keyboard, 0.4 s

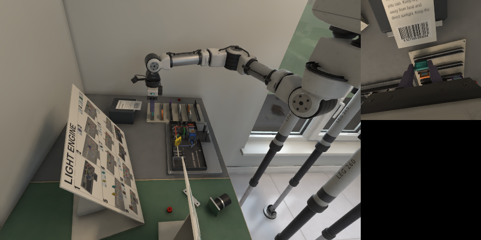R -88 516 773, -1 100 0, -9 0 100, 35. Base. Camera 1389, 6 60 80, 100 -10 0

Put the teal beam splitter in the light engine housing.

> d50 r47 s55 e18 x35
